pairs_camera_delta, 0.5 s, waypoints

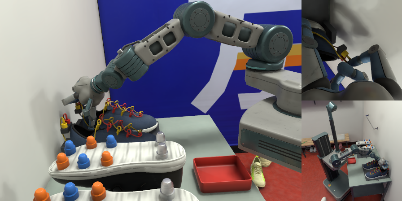R -287 2 876, -69 32 65, -42 -91 0, 84, tips 0 -126 136, 6 0 129, 0 -23 98, -8 0 132. Base. Camera 433, -7 -94 -34

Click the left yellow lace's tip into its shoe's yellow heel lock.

position x=+2 y=+0 z=-2 rotation rx=+3.6 ry=+0.7 rz=+4.3 grip=+1 thumb thumb_x=+0 thumb_y=+0 thumb_z=+0 index index_x=-5 index_y=+0 index_z=-4 middle middle_x=+0 middle_y=+0 middle_z=+0 ring ring_x=+6 ring_y=+0 ring_z=-5 | base forward=+0 left=+0 turn_left=+0.0
